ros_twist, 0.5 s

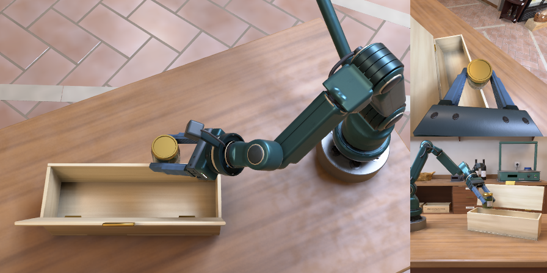R 397 -88 161, 53 -55 -64, -72 -69 0, 50. Camera 491 280 999, -19 -40 -90, -92 40 2

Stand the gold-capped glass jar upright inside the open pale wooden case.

twist: {linear: {x: 0.109, y: 0.030, z: -0.009}, angular: {x: 0.00, y: -0.01, z: 0.57}}
gripper: {position: 0.040}
